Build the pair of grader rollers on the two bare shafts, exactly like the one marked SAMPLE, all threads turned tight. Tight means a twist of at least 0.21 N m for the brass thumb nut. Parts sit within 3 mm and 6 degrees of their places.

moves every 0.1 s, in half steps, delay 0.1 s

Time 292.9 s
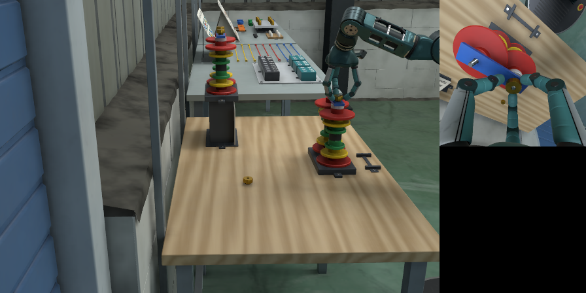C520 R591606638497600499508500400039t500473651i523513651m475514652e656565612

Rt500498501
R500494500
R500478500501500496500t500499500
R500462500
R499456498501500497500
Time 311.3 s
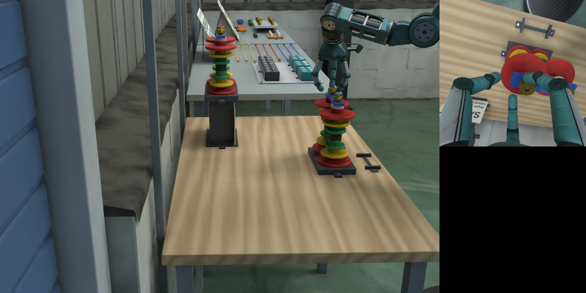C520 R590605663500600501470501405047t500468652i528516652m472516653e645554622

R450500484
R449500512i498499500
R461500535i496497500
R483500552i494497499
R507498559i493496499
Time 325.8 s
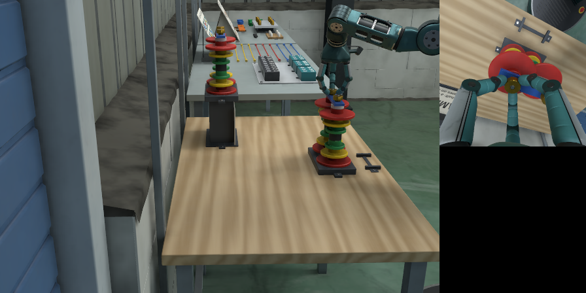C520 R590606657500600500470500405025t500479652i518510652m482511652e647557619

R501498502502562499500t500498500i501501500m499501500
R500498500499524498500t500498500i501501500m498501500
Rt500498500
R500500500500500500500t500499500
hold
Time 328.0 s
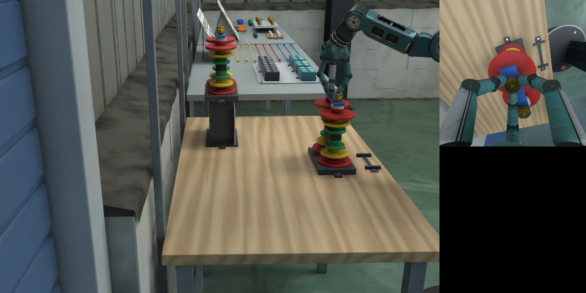C520 R590606657500600499552500415024t500479652i517510652m482510652e657564617

R500498500502604499500t500513494i483490490m517490490
R498498501500606500500t500511495i486492492m514492492
R498498501500606500500t500503499i495497498m505497498
R500498500502600499500t500499500i501500500m499500500
R501498502500562497500t500499500m499501500
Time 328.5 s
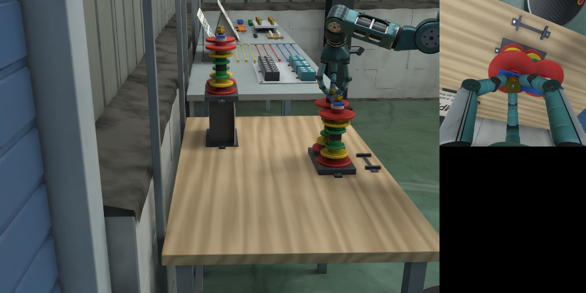C520 R590606657499600500461500408025t500479652i518510652m482510652e644555620

R501500502500518497500t500498500i501501500m498501500
R500500500499464498500t500498500i501501500m498501500
R500500500499420498500t500499500
R502500499500400500500i500500499
R503500500500396500500
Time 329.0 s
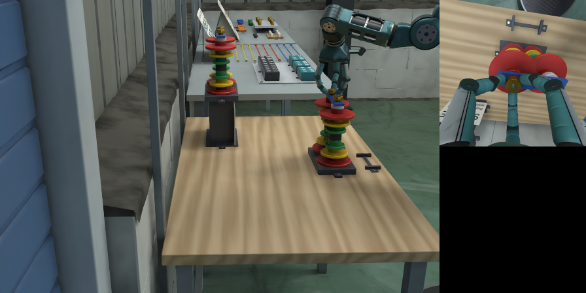C520 R590606657500600500471500404030t500476652i520512652m480512652e646556619

R503500500500396500500
R500500500500398500500t500501501i499499501m502499501
R500502500500398503500t500503501i498499501m503498501
R501500502500404503500t500504501i497498501m504498501
R501500502501440502500t500505500i501500500m505497500
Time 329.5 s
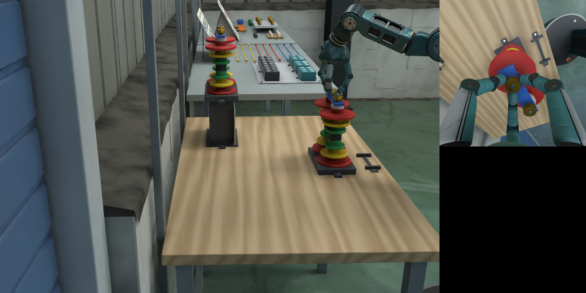C520 R590606657500600500568500426028t500478653i519511653m481511653e661565618

Rt500504498i495497498m506497497
R500500500500496500500t500509495i487493493m514492492
Rt500512494i483490491m517490490
hold
R501498502500506500500t500513494i483490491m518490490
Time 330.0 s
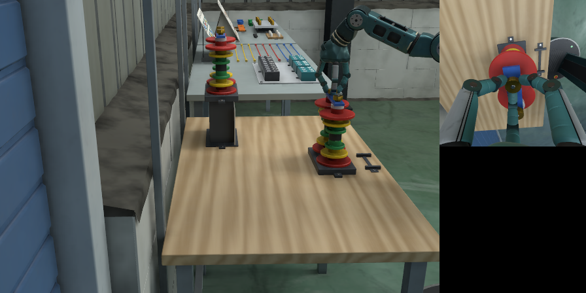C520 R590606657500600501580500440024t500480652i518510652m482510653e661565619

R502498499500528500500t500514493i481489489m520489488
R500498500500554500500t500515493m521488488
R500500500500568500500t500517491i478488487m523487485
R502498499500568500500t500519490i476486485m526485483
R500498500500550500500t500520490i475486484m526485483
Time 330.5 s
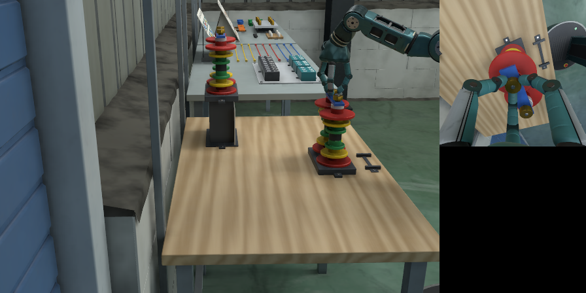C520 R590606657500600500552500415023t500480652i517510652m483510652e658564617

R500498500500534500500
R500500500500494500500
R500500500500484500500
hold
hold
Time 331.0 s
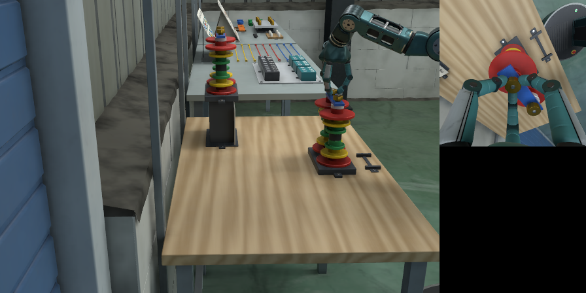C520 R590606657499600500543500410022t500480652i517510652m483510652e657564617

hold
R500500500500526500500
R500500500500550500500
R500500500500560500500
R500500500500558500500t500515492i481489489m520489488
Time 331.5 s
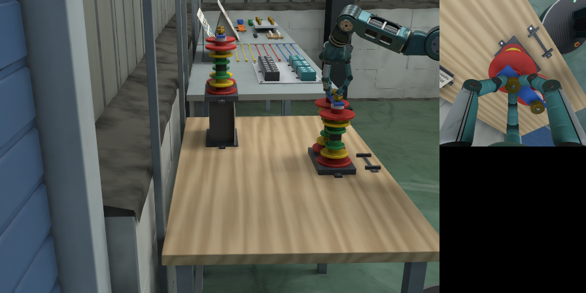C520 R590606657499600500522500402023t500480652i517510652m483510652e654562617

R500498500500540500500t500505498i493496497m507496497
R503498500t500499500i499500500m499500500
Rt500499500i500500499
Rt500499500i501500500m499501500
Rt500498500i501501500m499501500
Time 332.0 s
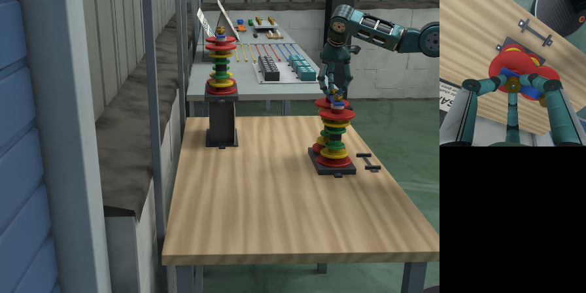C520 R590606657499600500499500400028t500478652i519511652m481511653e651560618

Rt500495499i504503500m496503499
Rt500492500i506503500m493504499
Rt500494500
Ri504502500m497502500
hold
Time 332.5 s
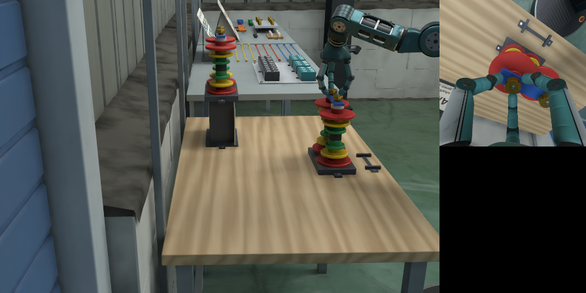C520 R590606657499600500499500400042t500470652i525514652m474515652e651560618

hold
hold
R499500498
hold
R499500498
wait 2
R503472498499496498500
R511442495499490498500
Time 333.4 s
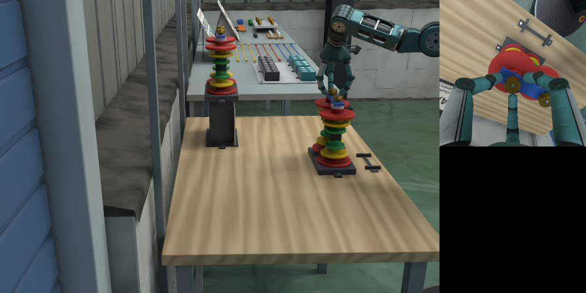C520 R590605657500600500499500400043t500470652i526515652m474515652e651560617

R534420483500476500500
R563416468500464500500
R590430454499456498500
R602452447499456498500
R591476452499462498500
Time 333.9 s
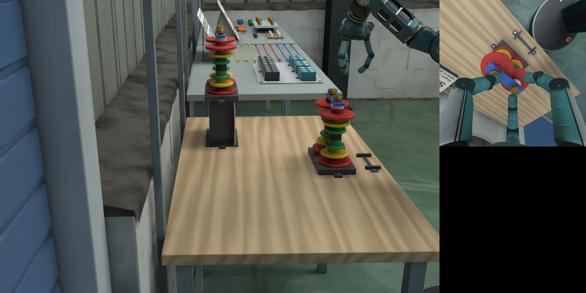C520 R607585648499600500531500405043t500470652i526515652m474515652e663567613

R568490464499472498500
R535500480499486498500
R510502493
R500502500499498498500
hold
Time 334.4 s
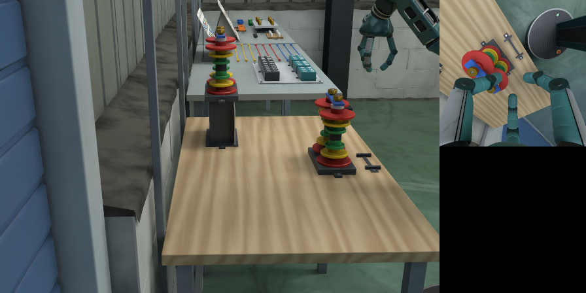C520 R617584643500600500543500410043t500470652i526515652m474515652e671570611

hold
hold
hold
hold
hold
hold
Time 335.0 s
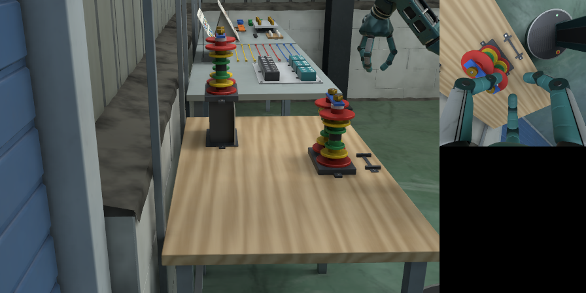C520 R617584643500600500543500410043t500470652i526515652m474515652e671570611

hold
hold
hold
hold
hold
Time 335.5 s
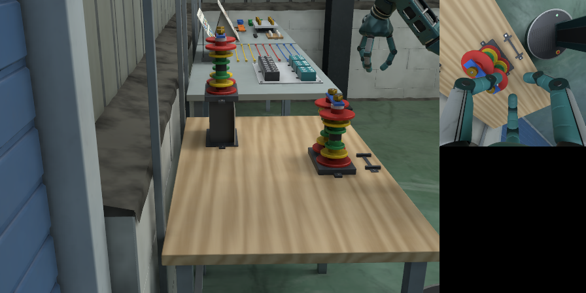C520 R617584643500600500543500410043t500470652i526515652m474515652e671570611

hold
hold
hold
hold
hold
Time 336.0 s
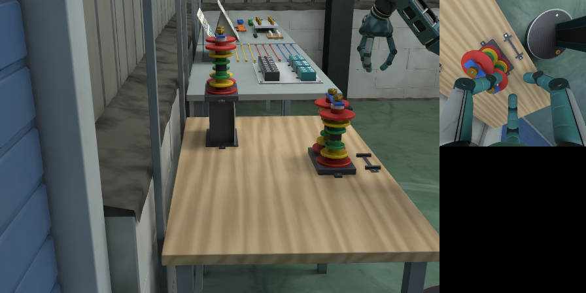C520 R617584643500600500543500410043t500470652i526515652m474515652e671570611

done
